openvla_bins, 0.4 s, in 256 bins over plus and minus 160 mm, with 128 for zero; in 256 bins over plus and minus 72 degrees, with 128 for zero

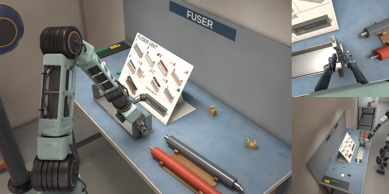R -22 137 1415, 35 56 75, 60 48 -64, 31. Base. Camera 1013, -2 -79 -61

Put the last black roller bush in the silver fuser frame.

127 125 125 128 128 128 56 128 128 128
